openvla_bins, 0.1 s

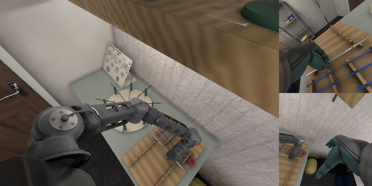R 204 246 238, 0 63 78, 92 -31 25, 96, tips 15 -12 123, 21 106 124, 4 106 125, -13 107 122. L 203 403 736, 0 63 78, 77 -49 40, 3, tips 15 -38 125, 24 -56 125, 6 -56 126, -10 -40 60. Base. Camera 1640, 0 -63 -78

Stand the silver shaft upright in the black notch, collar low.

128 128 128 128 128 128 255 128 128 128 128 128 128 128 128 128 128 128 128 128 127 126 128 128 128 0 128 128 128 128 128 128 128 128 128 128 127 127 128 128 128
